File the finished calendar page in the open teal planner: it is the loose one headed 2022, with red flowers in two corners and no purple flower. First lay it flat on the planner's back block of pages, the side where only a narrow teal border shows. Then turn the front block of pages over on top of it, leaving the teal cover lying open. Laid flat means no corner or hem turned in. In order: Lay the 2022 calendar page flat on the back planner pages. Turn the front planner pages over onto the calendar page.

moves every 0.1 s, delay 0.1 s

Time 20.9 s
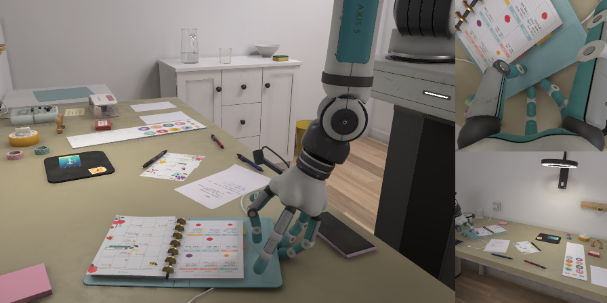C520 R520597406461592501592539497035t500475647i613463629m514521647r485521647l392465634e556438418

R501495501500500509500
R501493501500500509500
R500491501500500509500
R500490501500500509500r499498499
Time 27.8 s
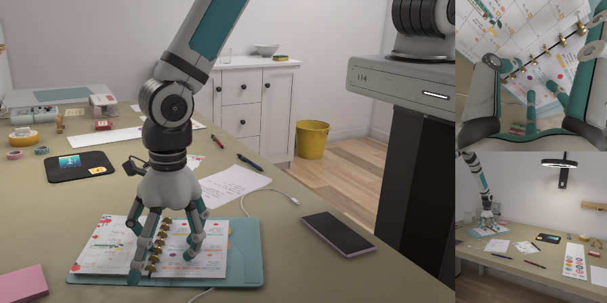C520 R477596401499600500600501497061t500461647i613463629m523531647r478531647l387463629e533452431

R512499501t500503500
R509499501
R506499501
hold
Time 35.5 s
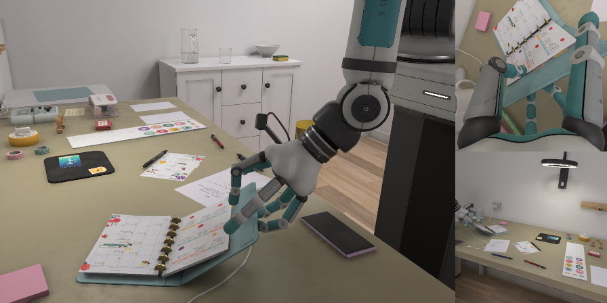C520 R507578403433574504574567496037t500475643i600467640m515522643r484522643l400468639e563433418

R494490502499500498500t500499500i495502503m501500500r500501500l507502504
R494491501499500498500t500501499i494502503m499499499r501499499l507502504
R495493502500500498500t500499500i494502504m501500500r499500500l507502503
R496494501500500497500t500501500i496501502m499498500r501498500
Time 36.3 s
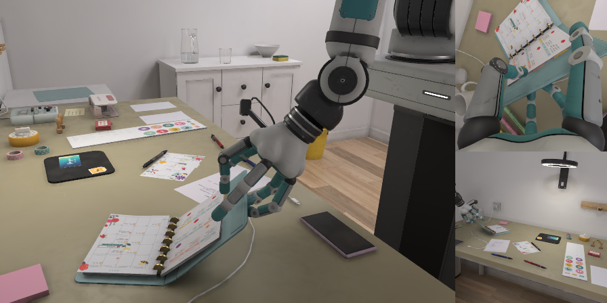C520 R504574403438579503579562496031t500478642i591470645m514520643r486520643l411471645e564428426

Rt500504499i499501500m497495498r503495498
Rt500503500i498501501m497495499r503496499
Rt500502500
Rt500503500m498496499r502497499
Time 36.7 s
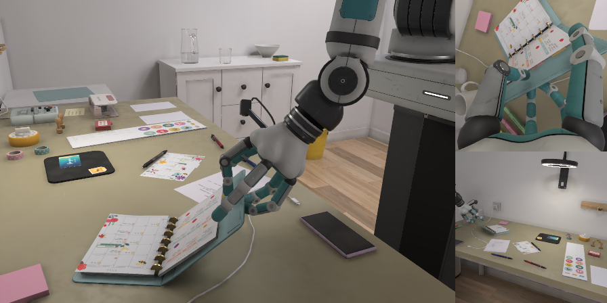C520 R504574403438579503579562496021t500484640i590471645m511516642r489516642l411471645e564428426

Rm497496498r502496499
Rt500503500r502496499
Rm497496499r502496500
Rt500502500m498496499r503497499
Rt500503500m498496499r503497499
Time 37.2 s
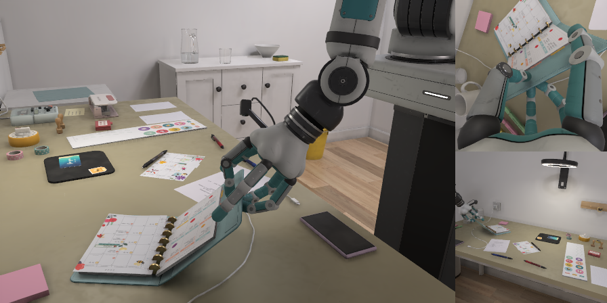C520 R504574403438579503579562496013t500487640i589471645m509513642r490513642l411471645e564428426

Rt500503499m498496498r503497498
Rm498496499r502497499
Rt500502499m498496499r502497499
Rt500502500r502497499
Rm498497498r502497499
Rt500502500m497497498
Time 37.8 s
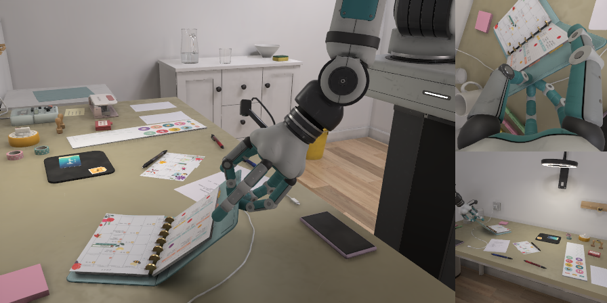C520 R504574403438579503579562496006t500491640i589471645m507509642r493510641l411471645e564428426

Rm497496498r502497499
Rt500502499r503497498
hold
Rr503497498
Rt500501500m497497498r502498499
hold
R503501501500500501500m498498499
R507503501500500503500t500500501r502499499
R512504501500500505500t500499501m499499500r501500500
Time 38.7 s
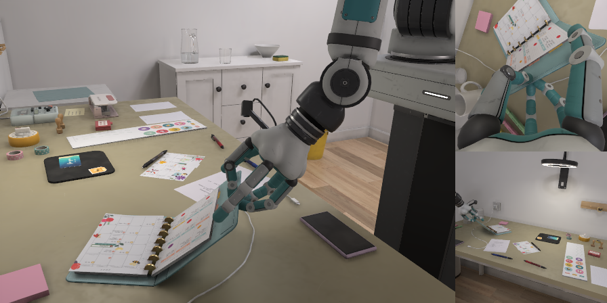C520 R505574403437578503578563496005t500491641i589471645m507509643r493509642l411471645e564428425

R515504500500500505500t500498501m500500501r500501501
R517503500500500504500t500497502m501501501r499502502
R517502501t500491505i513495492m504506503r496506504l486495492
R516502501500500502500i524492484m504506503l476492484
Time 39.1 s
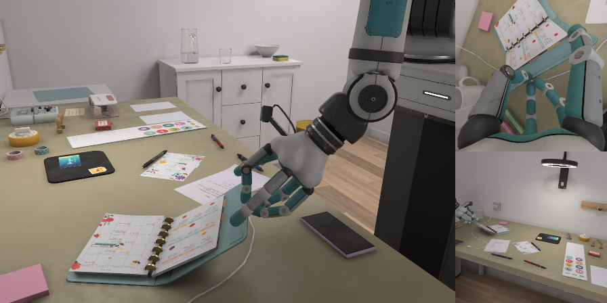C520 R511576403432574503574568497008t500489643i589471645m508510644r492510644l411471645e566430420

R513501501
R508500501i512496491m501502501
Ri504499496
hold
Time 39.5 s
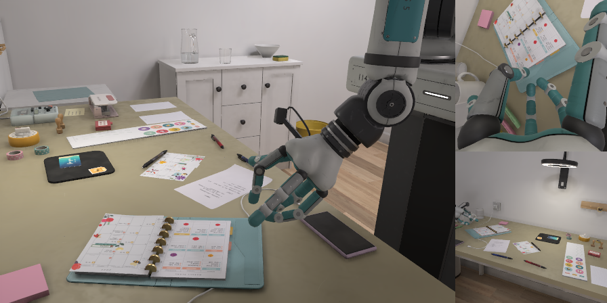C520 R516576403431573503572569497021t500482647i611464631m511515647r489515647l388464630e569431417

R501499501i502499498
R506500501
R510500501500500501500
R508500501i502500498
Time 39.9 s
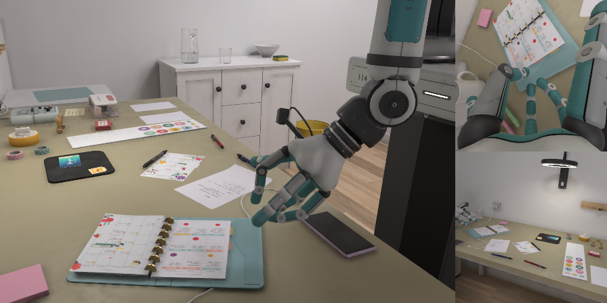C520 R518577403431572503572569497021t500482647i612463630m511515647r489515647l388463630e570431416

hold
hold
Ri502499498
R499499501t500498500i503499497m501502500r499501500
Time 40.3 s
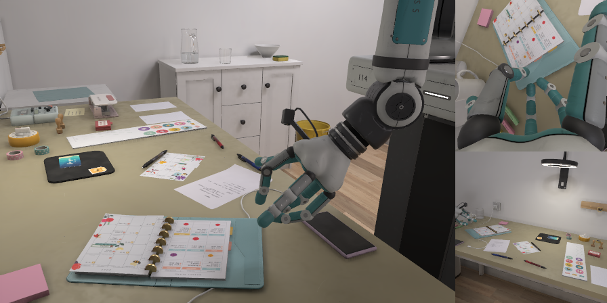C520 R518577403431572503572569497021t500482647i610464632m511515647r489515647l388463630e570431415

R492498501499500496500t500495500m503504500r497504500
R483498501499500492500t500492500m505507500r495507500
R476498501500500489500t500490500m506509500r494509500
R472498500500500486500t500489500m507510500r493510500
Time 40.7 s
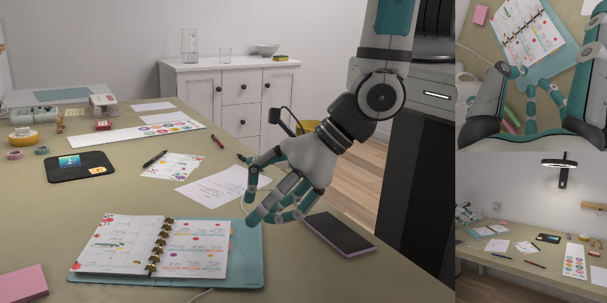C520 R513577403437577503577563496032t500476647i612464630m514519646r486519646l388463630e568430419

R472498500499500486500t500488500m507510500r493510500
R474498500499500487500
R478499500499500489500
R482499500499500492500m502502500
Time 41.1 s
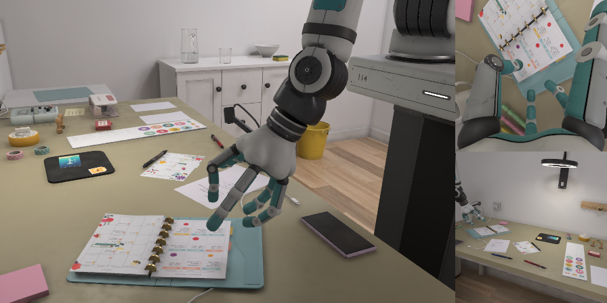C520 R502577402454589503589546496057t500463647i612464630m521529646r479529646l388463630e561428428

R484499501500499493500
R485499501500499493500
R485500501500500493500
R485501501500500492500
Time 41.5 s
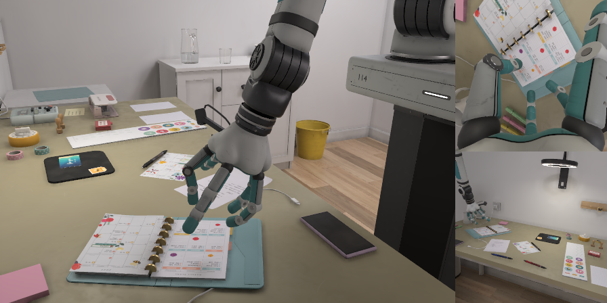C520 R494577402466594502594534496059t500462647i612464630m522530646r478530646l388463630e555430431

R485502501499500492500
R485502501499500492500
R482503501500500491500
R477504501499499488500
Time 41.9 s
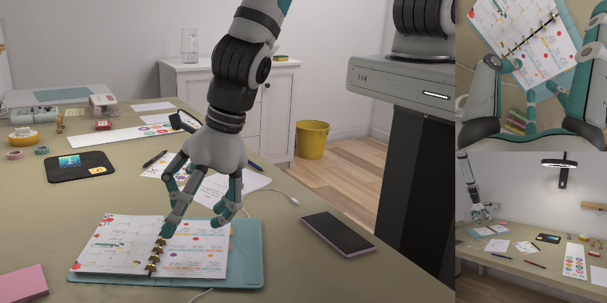C520 R487578402476597502597524495060t500462647i612464630m522531646r478530646l388463630e551432433

R475508500499499486500
R475512500499500486500
R478517500499500487500
R483521501499500489500
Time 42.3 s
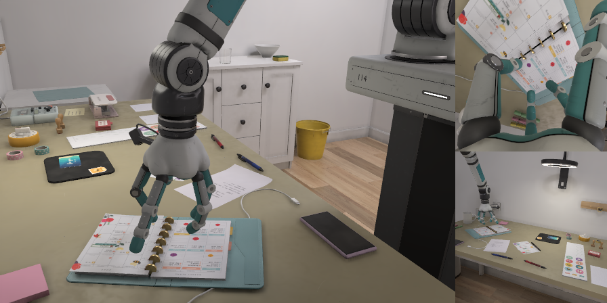C520 R477583401497600500600503496060t500462647i612464630m522531646r478530646l388463630e540442433

R490520501499500494500
R496516501
R500509501500500500500
R501503501
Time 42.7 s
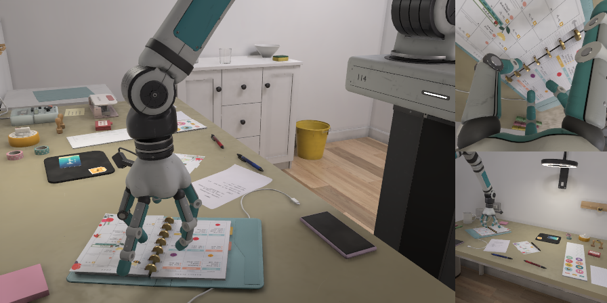C520 R473592401505600500600495496060t500462647i612464630m522531646r478530646l388463630e532453432

hold
hold
R501505501
R501510501
R504507501
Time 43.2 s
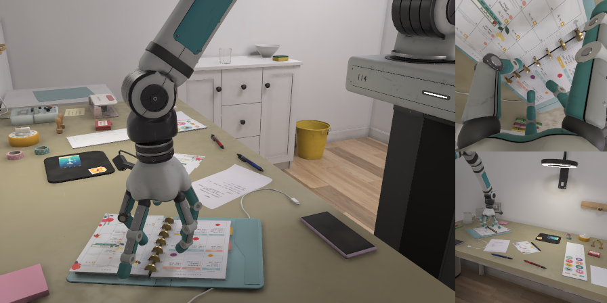C520 R473593401505600500600495496060t500462647i612464630m522531646r478530646l388463630e531455432

R507501501
R510498500
R513499500
R517499501
